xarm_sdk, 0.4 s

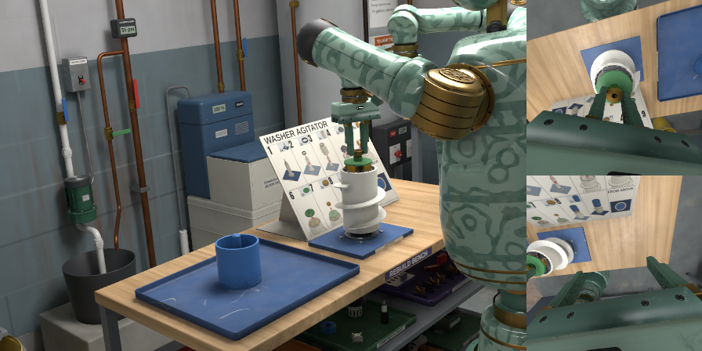R 426 -331 317, 0 0 -100, 0 -100 0, 110. L 437 -86 238, 0 0 -100, 53 85 0, 26. Base. Camera -400 1300 613, 62 -75 -25, -78 -62 -8
right.set_servo_cartesian([425.9, -331.4, 317.0, -180.0, 0.1, 0.0])
right.set_gripper_position(850)
left.set_servo_cartesian([436.8, -85.6, 238.3, -180.0, -0.2, 147.9])
left.set_gripper_position(201)
base.move(0.0, 0.0, 0.0)

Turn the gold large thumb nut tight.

right.set_servo_cartesian([426.0, -331.1, 317.0, -180.0, 0.1, 0.0])
left.set_servo_cartesian([438.1, -84.6, 237.8, -179.9, 0.3, 99.1])
left.set_gripper_position(0)
base.move(0.0, 0.1, 0.0)
